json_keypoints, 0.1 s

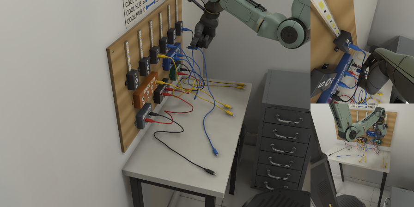R 587 12 224, 12 60 -79, 34 -78 -53, 0, tips 23 45 128, 24 68 130, 8 54 76, -14 52 67. Base. Camera -223 1052 780, 61 -59 -53, -72 -69 -6
{"arm": {"points": [572.4, -59.5, 319.3, 583.1, 19.8, 229.2, 589.9, 4.3, 218.6], "thumb": [22.6, 44.7, 127.9], "index": [24.4, 68.4, 130.3], "middle": [8.4, 54.0, 75.7], "ring": [-13.6, 51.6, 67.4]}, "base": [0.0, 0.0, 0.000]}

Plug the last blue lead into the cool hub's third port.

{"arm": {"points": [585.6, -57.3, 319.3, 598.2, 21.6, 229.3, 604.5, 5.9, 218.6], "thumb": [25.6, 63.6, 117.4], "index": [29.2, 49.6, 118.2], "middle": [8.4, 54.0, 75.8]}, "base": [0.1, 0.0, 0.000]}
